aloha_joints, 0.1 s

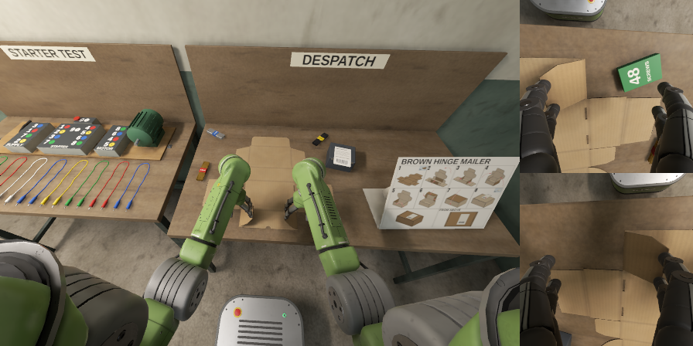R joints -12 -34 94 38 34 -123 -36, 452 -156 871, 0 -15 -99, 1 99 -15, 126, tips 18 -74 147, 18 75 146, -18 74 146, -18 -74 147. L joints -16 -28 82 48 39 -131 -28, 451 132 871, 0 15 -99, 0 99 15, 126, tips 18 74 147, 18 -79 145, -18 -74 147, -18 74 147. Torso joints 723. Base. Camera 106 4 1562, 61 3 -79, 5 -100 0
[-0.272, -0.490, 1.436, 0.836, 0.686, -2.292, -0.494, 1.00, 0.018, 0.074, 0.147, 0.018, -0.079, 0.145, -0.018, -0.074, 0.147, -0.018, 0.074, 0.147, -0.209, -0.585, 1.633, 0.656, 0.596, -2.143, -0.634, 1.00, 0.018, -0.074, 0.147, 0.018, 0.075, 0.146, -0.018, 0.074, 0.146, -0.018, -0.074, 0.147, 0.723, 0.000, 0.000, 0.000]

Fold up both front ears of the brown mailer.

[-0.299, -0.462, 1.385, 0.824, 0.649, -2.243, -0.496, 0.96, 0.018, 0.074, 0.147, 0.018, -0.068, 0.149, -0.018, -0.075, 0.146, -0.018, 0.074, 0.147, -0.240, -0.556, 1.583, 0.639, 0.564, -2.103, -0.623, 1.00, 0.018, -0.074, 0.147, 0.018, 0.071, 0.148, -0.018, 0.066, 0.149, -0.018, -0.074, 0.147, 0.722, 0.000, 0.000, 0.000]
